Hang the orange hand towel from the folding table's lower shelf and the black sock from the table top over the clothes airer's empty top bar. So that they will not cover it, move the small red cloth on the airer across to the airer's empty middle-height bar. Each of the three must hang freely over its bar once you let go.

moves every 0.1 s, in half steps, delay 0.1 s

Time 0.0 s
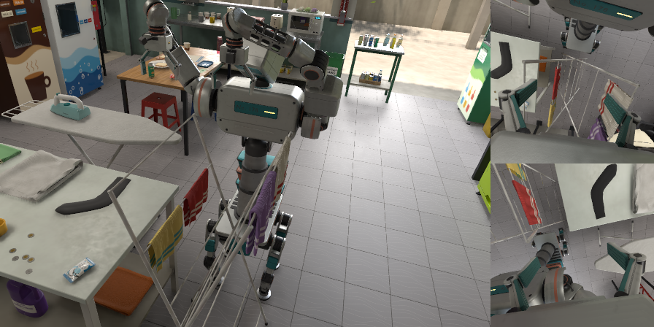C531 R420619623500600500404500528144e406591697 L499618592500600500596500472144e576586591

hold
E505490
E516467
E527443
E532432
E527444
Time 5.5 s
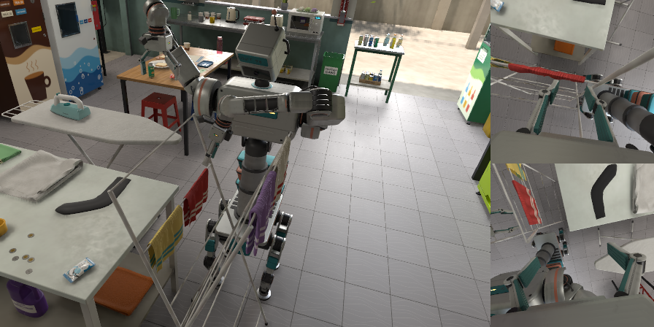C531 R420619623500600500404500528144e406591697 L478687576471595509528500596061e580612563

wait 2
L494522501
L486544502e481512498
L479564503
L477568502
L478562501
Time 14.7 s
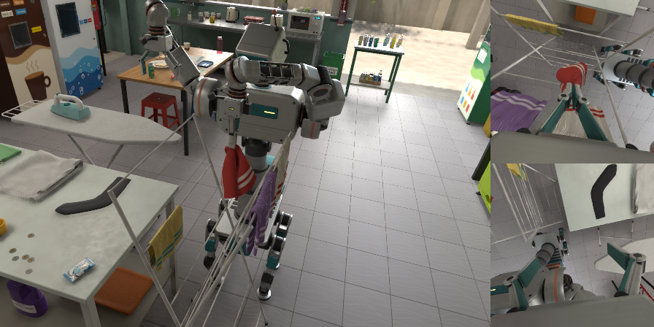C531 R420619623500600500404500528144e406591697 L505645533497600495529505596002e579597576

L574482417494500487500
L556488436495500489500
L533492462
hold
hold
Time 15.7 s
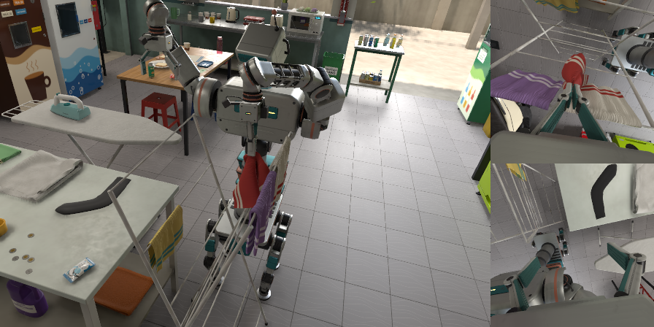C531 R420619623500600500404500528144e406591697 L520641517506599491529507596002e578598575

hold
hold
hold
hold
hold
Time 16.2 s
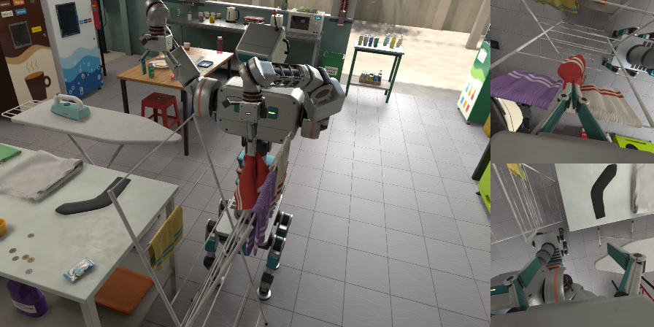C531 R420619623500600500404500528144e406591697 L520641517506599491529507596002e578598575

hold
hold
hold
hold
hold
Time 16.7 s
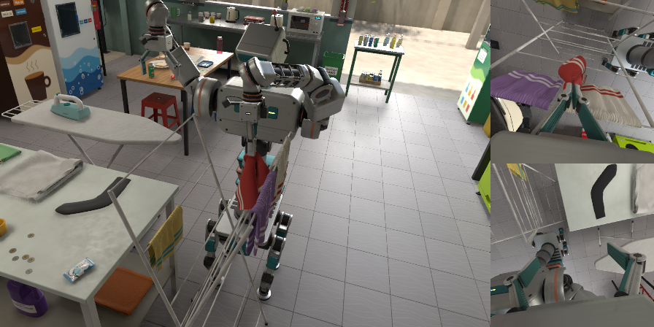C531 R420619623500600500404500528144e406591697 L520641517506599491529507596002e578598575

hold
hold
hold
hold
hold
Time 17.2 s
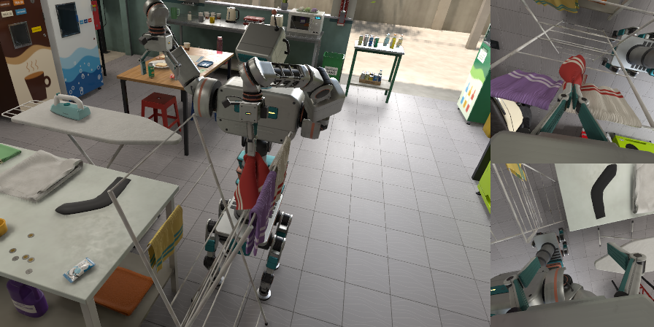C531 R420619623500600500404500528144e406591697 L520641517506599491529507596002e578598575

hold
hold
hold
hold
hold
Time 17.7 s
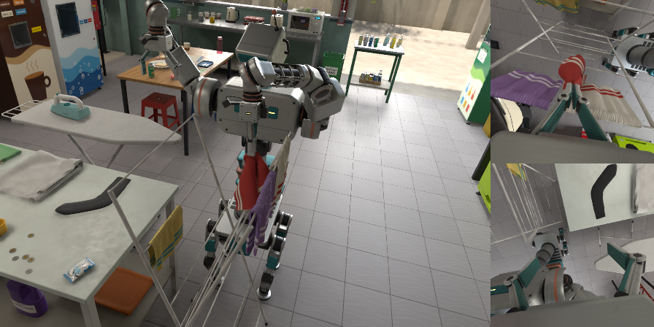C531 R420619623500600500404500528144e406591697 L520641517506599491529507596002e578598575

hold
hold
hold
hold
hold
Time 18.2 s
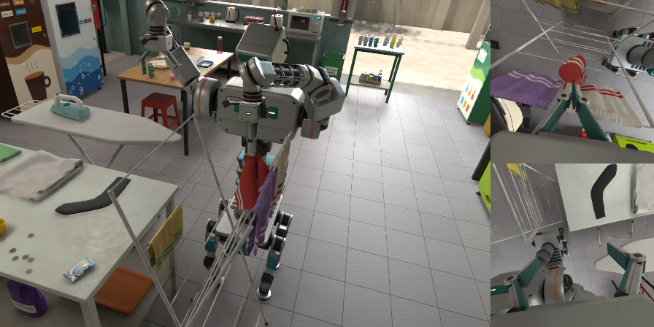C531 R420619623500600500404500528144e406591697 L520641517506599491529507596002e578598575

hold
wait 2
L506516499
L513534499
L517548499e541500488
L519552498e541502488
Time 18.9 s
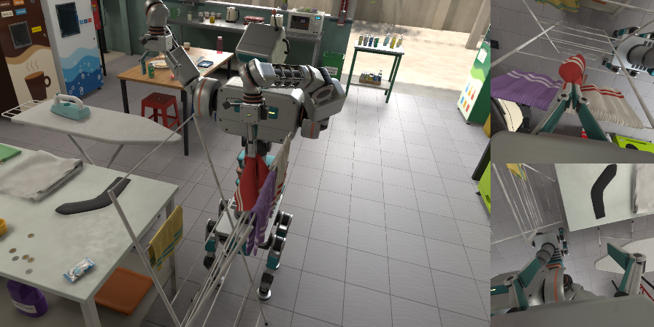C531 R420619623500600500404500528144e406591697 L521644517506599491529507596002e580598574

L514554502
L506556508501500502500
L494554516502500504500
L485550520503500507500
L477546526503500507500
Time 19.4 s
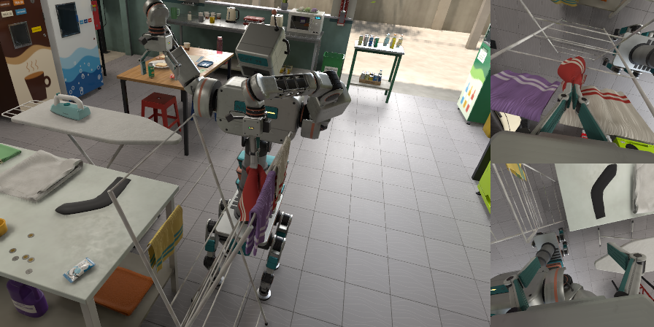C531 R420619623500600500404500528144e406591697 L523655517506599491529507596002e588599571

L472542531504500509500
L469540532504500509500
L469538532505500511500
L471538533504500509500
L476538533504500509500
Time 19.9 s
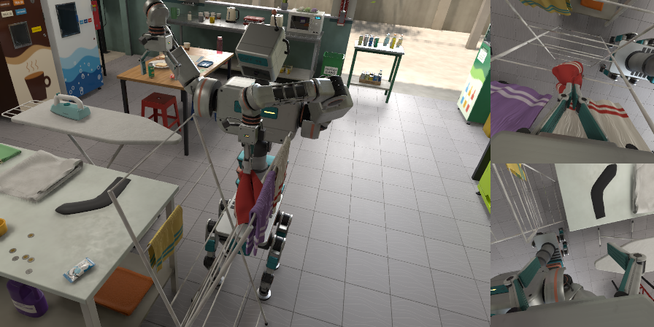C531 R420619623500600500404500528144e406591697 L517665524500600494528506596002e591602568

L484542532
L493544528503500505500
L503546525
L506548523
L507544521
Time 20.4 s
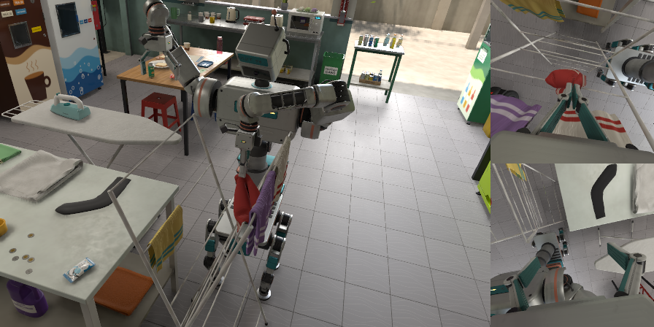C531 R420619623500600500404500528144e406591697 L514674530495600496528506596002e595606565

L507540519
L506526513
hold
hold
hold
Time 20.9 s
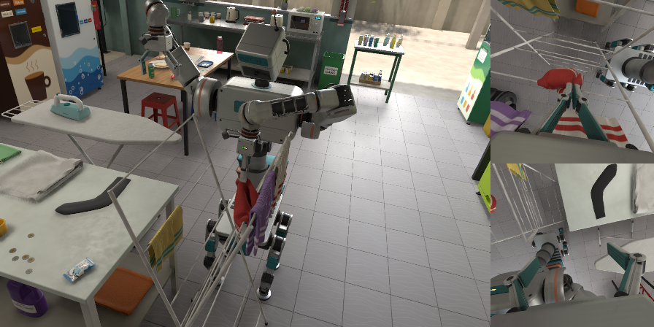C531 R420619623500600500404500528144e406591697 L515681533495600496528506596002e598608563

hold
hold
hold
hold
hold
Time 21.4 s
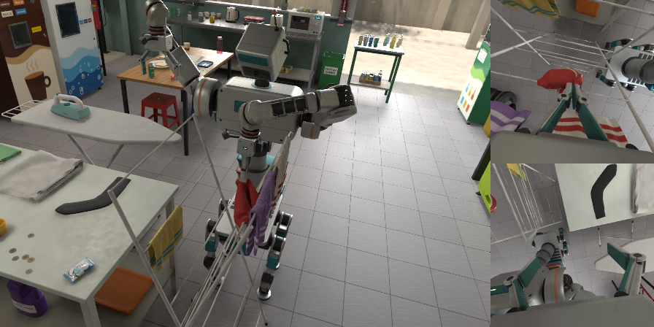C531 R420619623500600500404500528144e406591697 L515681533495600496528505596002e598608563

hold
hold
hold
hold
hold
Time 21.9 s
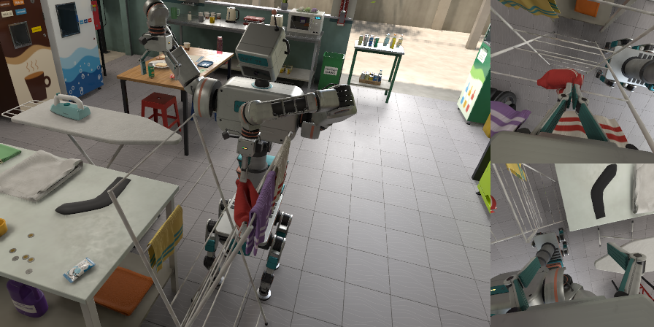C531 R420619623500600500404500528144e406591697 L515681533495600496528505596002e598608563

hold
hold
hold
hold
hold
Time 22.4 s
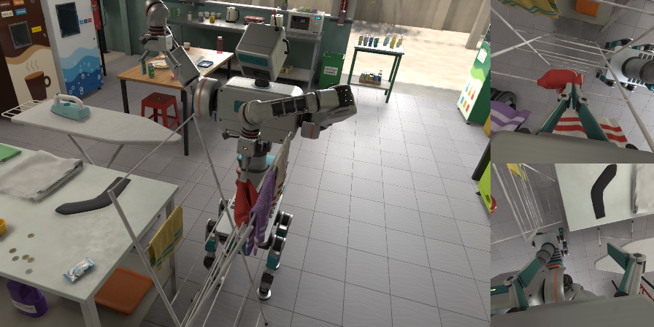C531 R420619623500600500404500528144e406591697 L515681533495600496528505596002e598608563

hold
hold
hold
hold
hold
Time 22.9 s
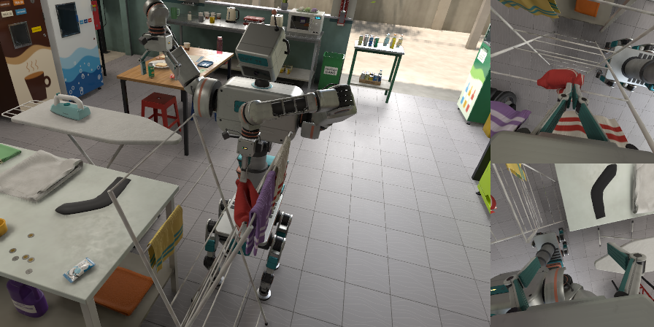C531 R420619623500600500404500528144e406591697 L515681533495600496528505596002e598608563

hold
hold
hold
L501502502
L507514510500498496500
L516526521500498491500
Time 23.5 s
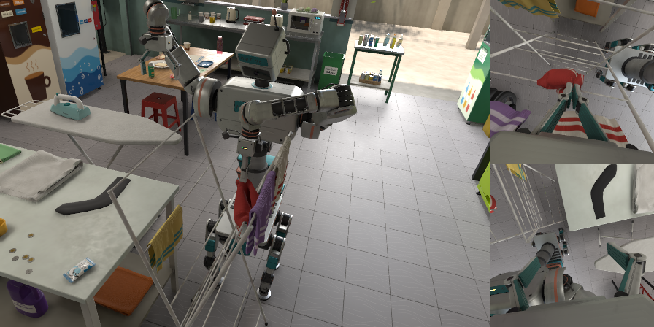C531 R420619623500600500404500528144e406591697 L515681533495600496528505596002e598608563

L523538531500500487500
L528542536500500485500
L528544537500500487500
L531544538500500487500
L530544537501500488500
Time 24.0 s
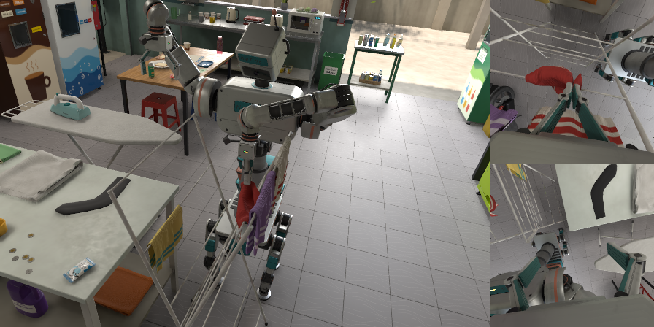C531 R420619623500600500404500528144e406591697 L520688540503600496528503596002e598608563

L530542537501500488500e501498502
L528540537500500491500e503498501
L528538537501500493500e506500499
L527536534499500494500
L524532528
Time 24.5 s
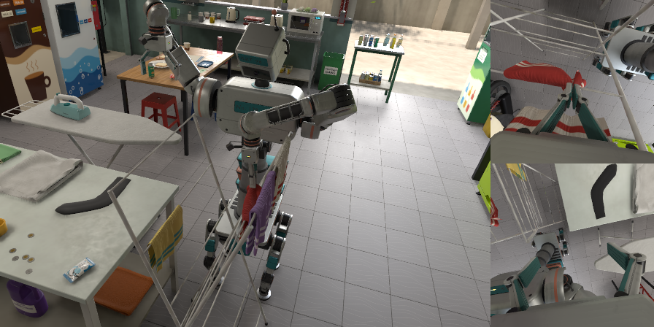C531 R420619623500600500404500528144e406591697 L526697547511599496528501596002e599608563

L516520519501500497500
hold
L503502501
hold
hold
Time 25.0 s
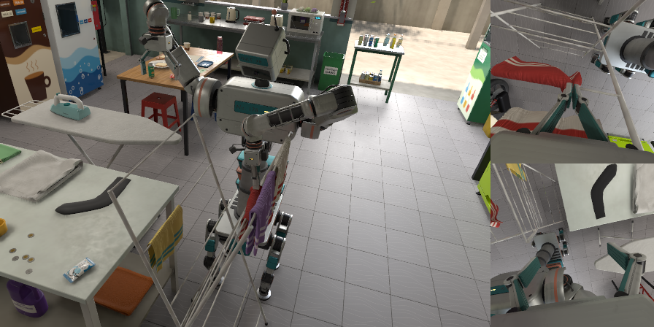C531 R420619623500600500404500528144e406591697 L529702551513599496528500596002e600608563

L500500500
hold
hold
hold
L500498500500500500514
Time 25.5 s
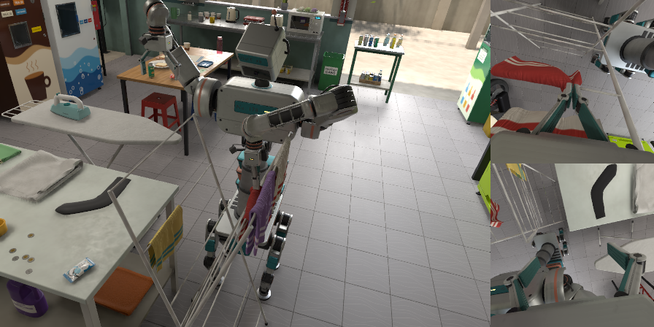C531 R420619623500600500404500528144e406591697 L529702551513599496528500596002e600608563

L498496501500500500532
L498494501
L498492501500500500540
L498486501500500500523
L496474502500500500510
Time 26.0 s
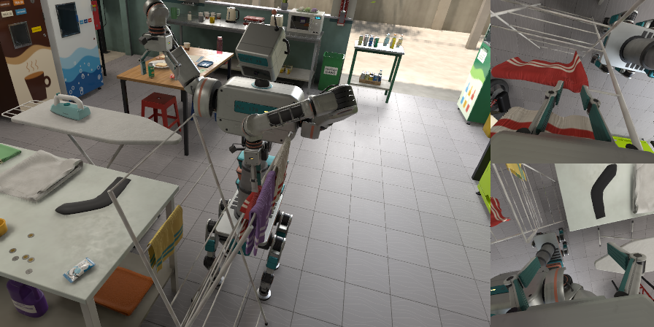C531 R420619623500600500404500528144e406591697 L529701551513599496528500596047e600608563

L494442501
L490410502501498502500
L491384500500496509503
L494372496500496515500
L498366492500494524500
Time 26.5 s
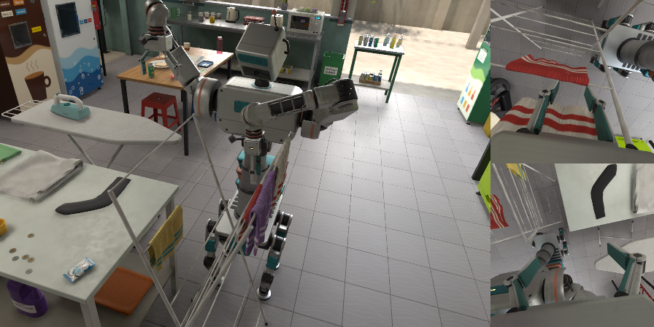C531 R420619623500600500404500528144e406591697 L528687551511599496527501596060e602603567

L501366488501492530500
L505366487501490535500e579480532
L507366486502490537500e576486531
L512366483501490539500e577492528
L519370480501490539500
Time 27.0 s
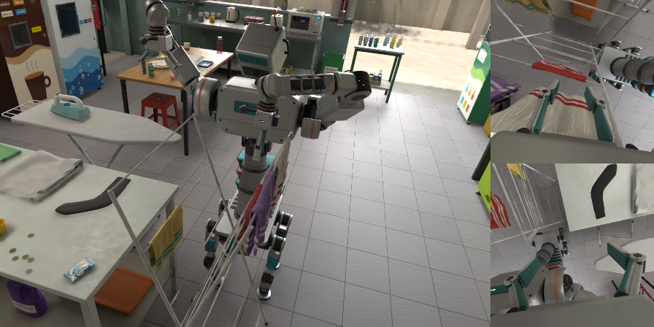C531 R420619623500600500404500528144e406591697 L528659549489599496521506598060e616597574

L533380471502490541500
L548394466501490544500
L563410460501488546500
R500500500500500500460 L576426456501488546500
R500500500500500500460 L590444452501488546500
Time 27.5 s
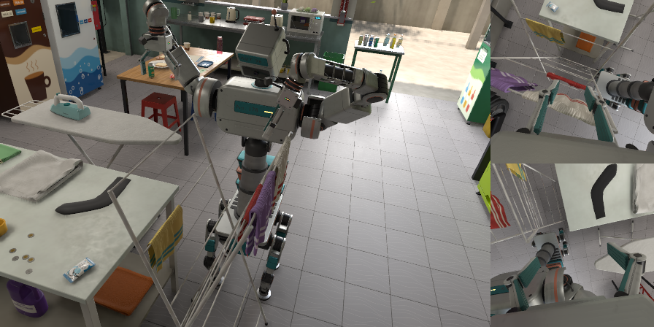C531 R420619623500600500404500528144e406591697 L536634543459591495511510599060e636601578

R500500500500500500460 L601458446501488546500e617578523
R500500500500500500460 L609470445501488546500e613586529
R502500499500500500461 L614476442501488544500
L616478442501488544500
L618478441501488544500
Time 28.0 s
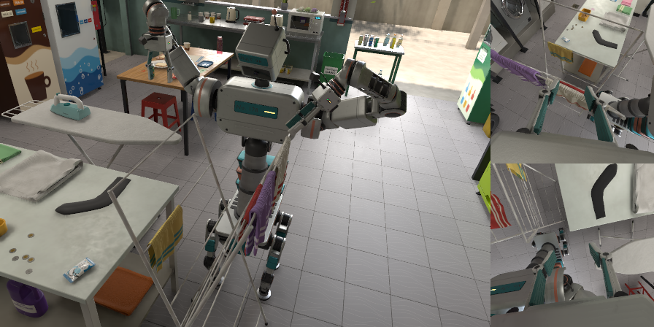C531 R420619623500600500404500528065e406591697 L557624532432573491498511599060e660618583

L616478442501488546500
L613480443501490544500
L596484451502490537500
L573488462499492527500
L543492478500496515500
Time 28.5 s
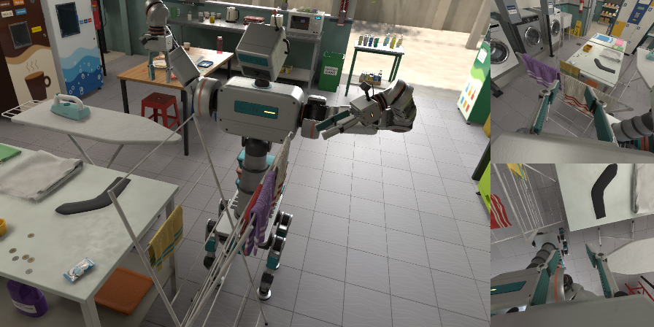C531 R421619623500600500404500528064e406591697 L581620520413547485487508599060e675636589

hold
R498500501
hold
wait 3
R499502498500498500500
R496504497497494499500
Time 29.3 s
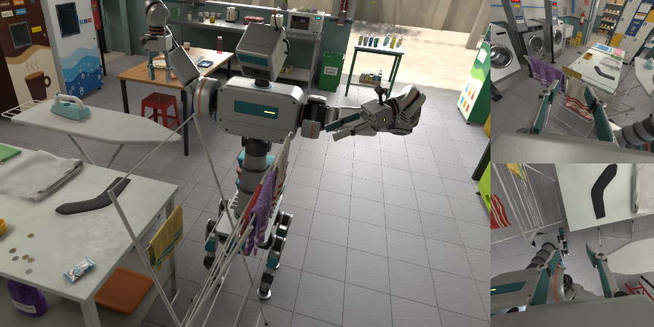C531 R420619623500600500404500528064e406591697 L587619517411541483485507599060e676639591

R493508494497488499500
R488510492495482498500e492508506
R485514492494478496500e493510508
R485516487491472495500e487514510
R483520483489468494500e483520510
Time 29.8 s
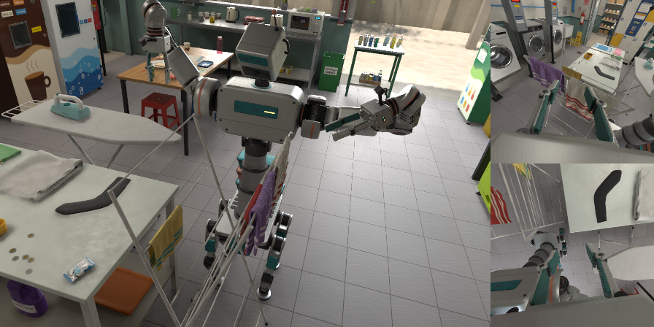C531 R419620622502600497402502519064e405593698 L586619517411541483485507599060e676639591

R482524480486462493500e479522512
R480528476483458492500e475526514
R482530471481454491500e473530513
R484532466476450491500e471534513
R486532460472446491500e469540514
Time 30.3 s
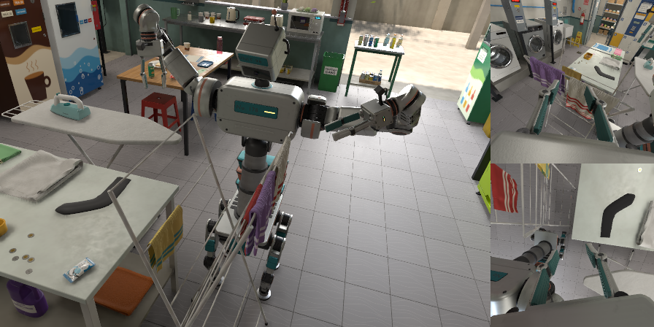C531 R415625617509599489401508491064e400597700 L587618517411541483485507599060e676639591

R488532455466444489500e467542515
R492534451462442489500e465548514
R499532445457442489500e465550514
R505528440451442490500e464554512
R510524436445442490500e464558512
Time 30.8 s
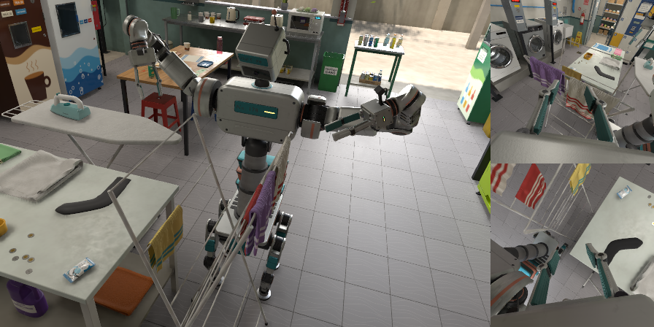C531 R413633607525593472414507449064e393606703 L587619517411541483485507599060e676639591

R514518432440444490500e461564511
R517512428435448493500e461566507
R518504425430454493500e462570504
R519496423426458493500e464572503
R519488423423464492500e464576499
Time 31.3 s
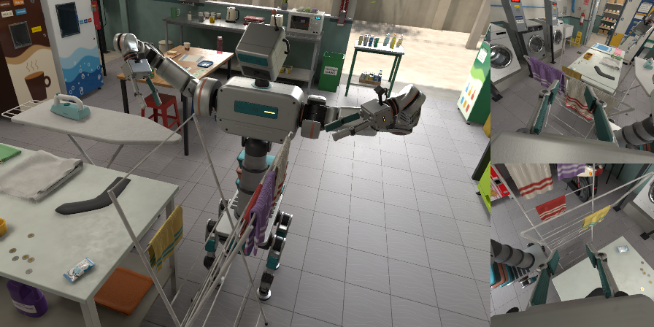C531 R416636593546573450442482421064e385619704 L586618517411541483485507599060e676639591

R515482423420472493500e465580496
R509476425420482493500e467584495
R503472426421492495500e470586492
R497468427421500497500e472586487 Le503496505
R488472426426508497500e475584483
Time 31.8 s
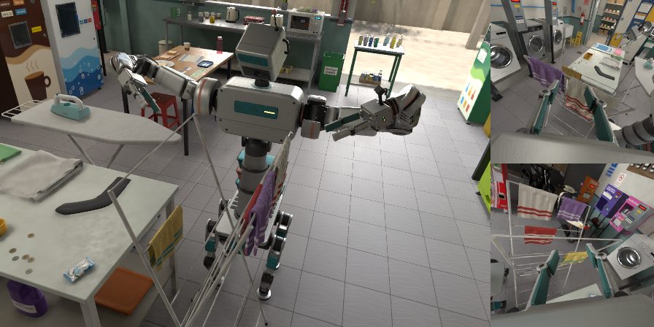C531 R419633577561535429456441433064e378635704 L586619517411541483485507599060e676639591

R478476429430516497500e477584480
R470486430437524498500e480584472
R463494431445532499500e484582470
R459506431453538502500e487582467
R456522434462542504500e488576464
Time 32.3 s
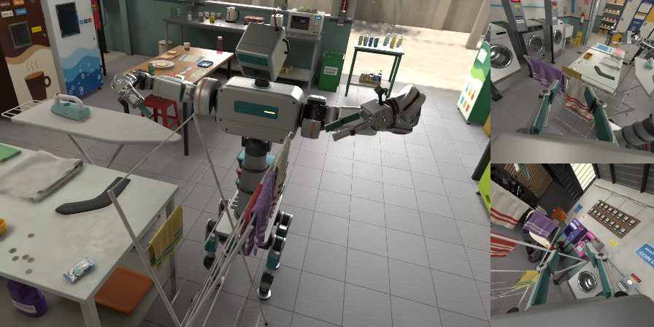C531 R414628561553494415450417474064e374653699 L586619517411541483485507599060e676639591

R457536436472544506500e491576462
R461554439484546508500e496570458
R469568442492546512500e499570454
R475582446502544514500e500564458
R484592452510540517500e504564456
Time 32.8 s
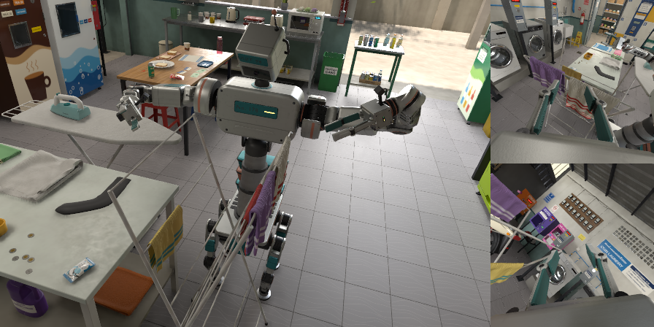C531 R406636548525478406452413507064e372669690 L587619517411541483485507599060e676639591

R491602458516536521500e506558455
R502608462522532523500e508554455
R510614469527528525500e508548456
R517614475532522527500e510544456
R523614483535518528500e508538461
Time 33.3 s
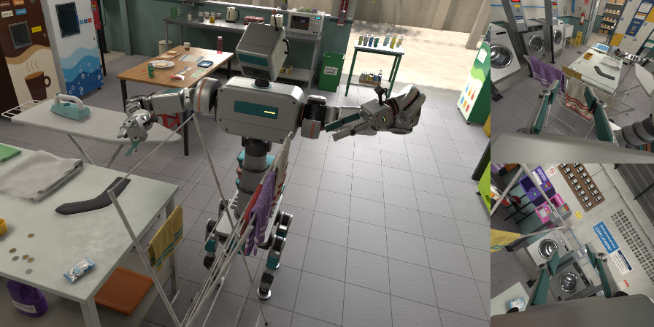C531 R405658539502491400468406508064e373681681 L587619517411541483485507599060e676638591

R526612490537514527500e511540462
R529610495538510529500e511532462
R529602502536506530500e513532465
R529594506535504528500e510526469
R531588510534500526500e511526471
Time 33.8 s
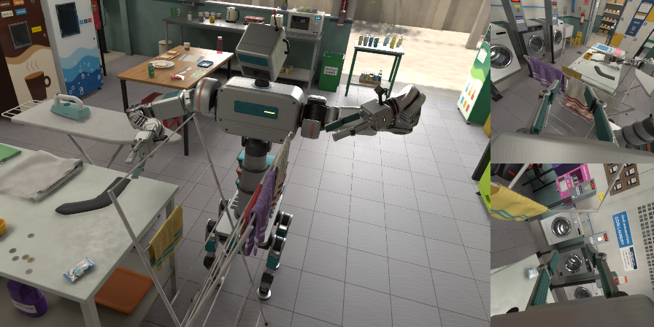C531 R410681536491516402489402485064e376690673 L587619517411541483485507599060e676639591

R527580512532498525500e512522473
R526572512529496524500
R524562513525496521500
R522552514522496519500
R519546513520496515500e508514483
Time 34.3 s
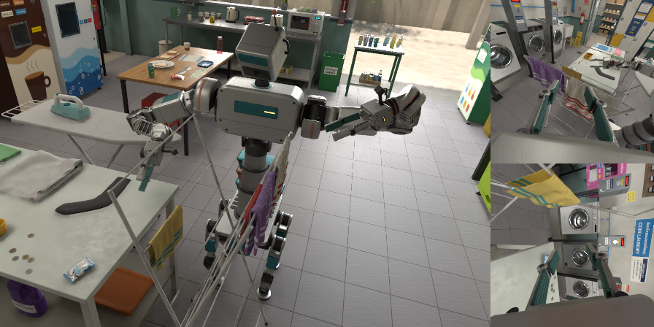C531 R416698539487535407507407464064e378694667 L587619517411541483485507599060e676639591

R516538510518496514500e508514485
R513528509514496511500e508512488
R508520507509498509500
R504512505
R503506501503500501500
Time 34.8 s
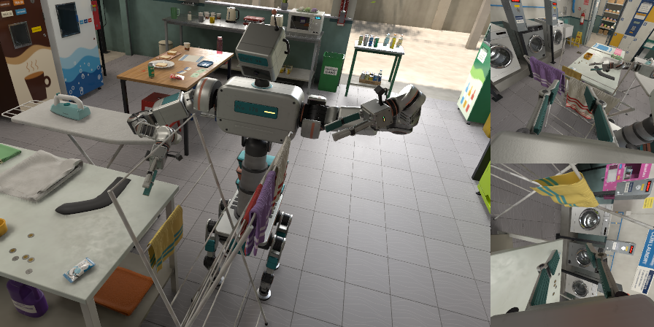C531 R419706541486544412517413454064e379696665 L587619517411541483485507599060e676639591

R500502500
R500500500
hold
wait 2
Re511526499
Re524552500
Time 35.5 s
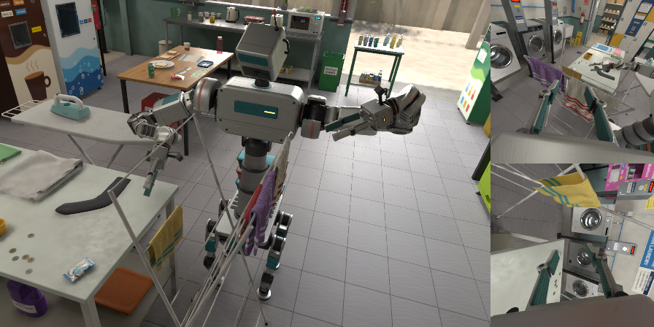C531 R420707541486545412518414453064e379697664 L587619517411541483485507599060e676639591

Re537572498
Re545578497
Re553582495
Re560584492
Re567586488
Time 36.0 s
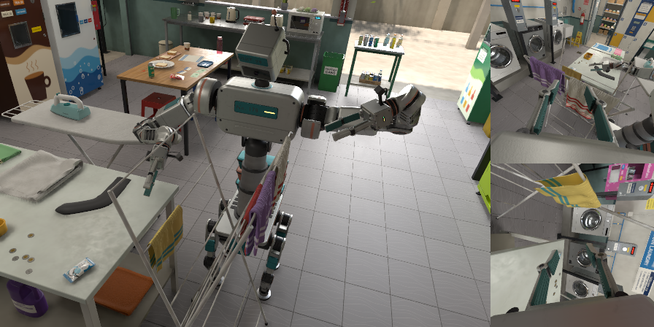C531 R420707541486546412518414453064e387710664 L587619517411541483485507599060e676639591

Re575584485
Re582582482
Re589578478
Re596576475
Re601570471
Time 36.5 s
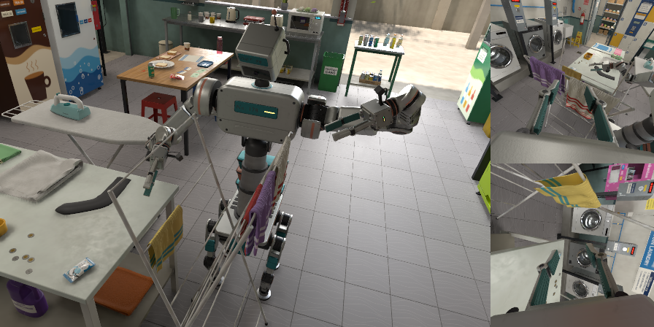C531 R420707541486546412518414453064e402727661 L587619517411541483485507599060e676639591

Re606564468
Re611556464
Re615548462
Re614538460
Re585524469
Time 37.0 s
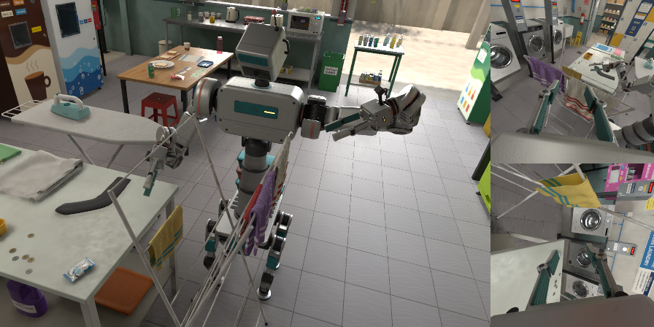C531 R420707541486545412518414453064e424740654 L587619517411541483485507599060e676639591

hold
hold
hold
hold
hold
